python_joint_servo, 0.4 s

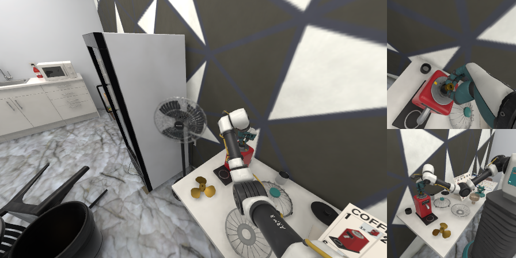R joints 45 14 75 -22 -100 54, 571 -434 248, 1 0 -100, 34 -94 0, 10, tips 9 35 123, 26 58 125, 6 62 126, -10 43 56, -22 42 51. Torso joints 404. Base. Camera 86 -25 725, 80 -20 -57, -24 -97 0
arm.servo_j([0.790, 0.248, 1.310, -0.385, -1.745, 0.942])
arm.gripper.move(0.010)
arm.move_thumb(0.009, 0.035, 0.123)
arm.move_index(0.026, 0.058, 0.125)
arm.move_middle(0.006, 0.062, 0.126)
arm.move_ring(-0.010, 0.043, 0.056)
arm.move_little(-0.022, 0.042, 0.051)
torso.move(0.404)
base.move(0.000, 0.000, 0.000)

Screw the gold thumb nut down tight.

arm.servo_j([0.844, 0.224, 1.208, -0.465, -1.800, 1.087])
arm.gripper.move(0.000)
arm.move_thumb(0.025, 0.060, 0.112)
arm.move_index(0.021, 0.047, 0.120)
arm.move_middle(0.005, 0.045, 0.117)
arm.move_little(-0.021, 0.042, 0.051)
